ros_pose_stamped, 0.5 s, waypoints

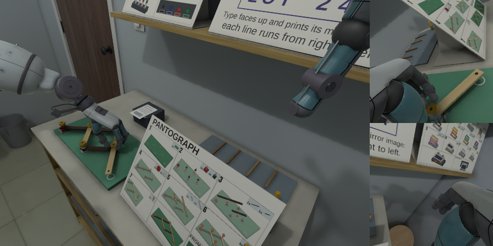R 590 -100 522, 0 -1 -100, 87 -50 0, 119, tips 21 -14 152, 30 130 154, 6 130 155. L 457 507 66, 5 -6 -100, -77 64 -8, 23, tips 26 -37 152, 34 -82 154, 9 -79 153. Base. Camera 334 -135 609, 48 66 -58, 83 -56 6
right_pose: {position: {x: 0.5895, y: -0.0997, z: 0.5219}, orientation: {x: 0.866, y: 0.500, z: -0.003, w: 0.002}}
right_gripper: {position: 0.1190}
right_thumb: {thumb_x: 0.0213, thumb_y: -0.0136, thumb_z: 0.1519}
right_index: {index_x: 0.0299, index_y: 0.1296, index_z: 0.1536}
right_middle: {middle_x: 0.0058, middle_y: 0.1303, middle_z: 0.1545}
left_pose: {position: {x: 0.4570, y: 0.5066, z: 0.0660}, orientation: {x: -0.423, y: 0.905, z: -0.037, w: 0.013}}
left_gripper: {position: 0.0230}
left_thumb: {thumb_x: 0.0262, thumb_y: -0.0370, thumb_z: 0.1521}
left_index: {index_x: 0.0341, index_y: -0.0818, index_z: 0.1543}
left_middle: {middle_x: 0.0086, middle_y: -0.0789, middle_z: 0.1526}
base: {forward: 0.0000, left: 0.0000, turn_left: 0.000}

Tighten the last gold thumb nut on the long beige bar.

right_pose: {position: {x: 0.5903, y: -0.0988, z: 0.5216}, orientation: {x: 0.866, y: 0.500, z: -0.003, w: 0.002}}
right_thumb: {thumb_x: 0.0212, thumb_y: -0.0135, thumb_z: 0.1519}
left_pose: {position: {x: 0.4564, y: 0.5069, z: 0.0656}, orientation: {x: -0.513, y: 0.858, z: -0.036, w: 0.019}}
left_gripper: {position: 0.0260}
left_thumb: {thumb_x: 0.0233, thumb_y: -0.0347, thumb_z: 0.1529}
left_index: {index_x: 0.0341, index_y: -0.0825, index_z: 0.1543}
left_middle: {middle_x: 0.0086, middle_y: -0.0809, middle_z: 0.1538}
base: {forward: 0.0001, left: 0.0000, turn_left: 0.000}
